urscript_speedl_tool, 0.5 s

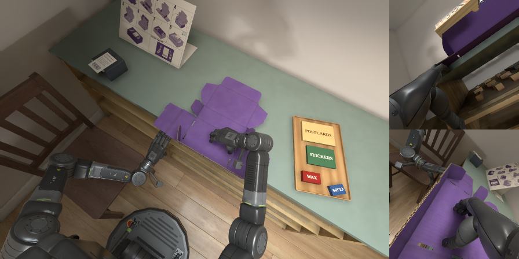R 156 785 268, 0 100 1, -82 -1 58, 77, tips 15 1 125, 21 93 125, 4 93 125, -13 94 122, -28 95 107. L -78 896 321, 51 48 71, -25 88 -41, 96, tips 15 36 107, 21 -130 107, 4 -130 108, -13 -131 104, -30 -123 85. Base. Camera 1602, 5 91 40, 100 -5 0

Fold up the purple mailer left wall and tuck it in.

speedl(in_tool([0.000, 0.001, 0.000, 0.00, 0.00, 0.00]), a=5) # right
rq_move(40) # right
set_thumb([0.000, 0.000, 0.000]) # right
set_index([0.000, 0.000, 0.000]) # right
set_middle([0.000, 0.002, 0.000]) # right
set_ring([0.000, 0.000, 0.000]) # right
set_little([0.000, 0.000, 0.000]) # right
speedl(in_tool([-0.005, -0.068, -0.068, -0.49, 0.33, 0.19]), a=5) # left
rq_move(0) # left
set_thumb([0.000, 0.000, 0.000]) # left
set_index([0.000, 0.000, 0.000]) # left
set_middle([0.000, -0.002, -0.002]) # left
set_ring([0.000, 0.000, 0.000]) # left
set_little([0.000, 0.000, 0.000]) # left
set_base([0.000, 0.000, 0.000])
